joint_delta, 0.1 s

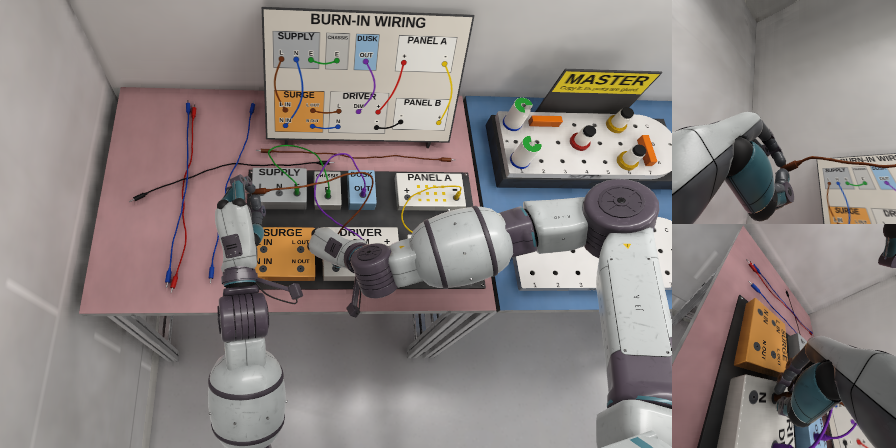R joints 91 33 -109 114 22 -64 51, 636 -7 63, 34 -32 -89, 71 71 2, 0, tips 19 46 152, 33 68 154, 8 60 152. L joints 17 11 -4 125 5 -31 33, 702 163 304, 84 -37 -41, -52 -27 -81, 0, tips 25 -44 133, 27 -70 135, 9 -56 78. Torso joints 552. Base. Camera 216 198 1201, 38 -18 -91, -28 -96 7

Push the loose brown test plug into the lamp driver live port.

R499497496494501501496501t502507498i500497499m500499499 L506500500501501497500500t500496499i501505497m500500501 T498 B500500500
